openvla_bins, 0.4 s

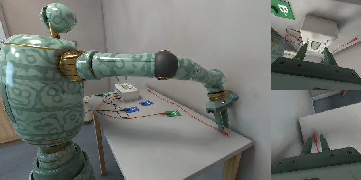R 385 157 627, 24 97 4, -88 23 -41, 27. L -107 -89 1153, 25 90 -36, 94 -14 31, 54. Base. Camera 400, -3 -95 -32

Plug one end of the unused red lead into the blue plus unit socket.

131 142 135 131 126 121 57 128 128 128 128 128 128 126 128 128 128
